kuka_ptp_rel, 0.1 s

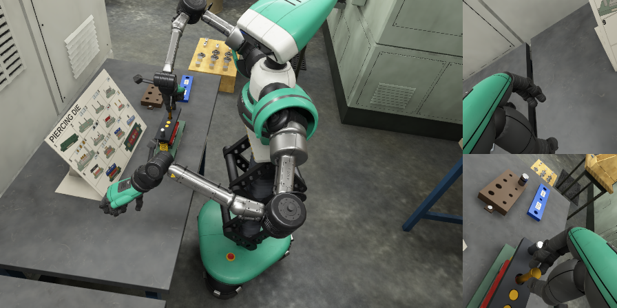R joints 123 22 -121 110 -69 102 1, 368 -133 1029, 0 -2 -100, -27 -96 2, 10, tips 15 32 124, 24 57 126, 6 57 126, -10 43 56, -22 42 51. L joints 39 75 -27 111 64 -69 29, 503 356 1045, 0 -1 -100, -100 0 0, 54, tips 15 -12 124, 24 -81 126, 6 -82 126, -10 -40 66, -21 -39 59. Torso joints 310. Base. Camera 371 937 1849, -18 -69 -70, -98 15 11

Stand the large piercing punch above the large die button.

R: PTP_REL {A1 -0.19, A2 -0.02, A3 -0.11, A4 0.04, A5 -0.17, A6 -0.18, A7 0.11}
R: GRIP(0.0)
L: GRIP(54.4)
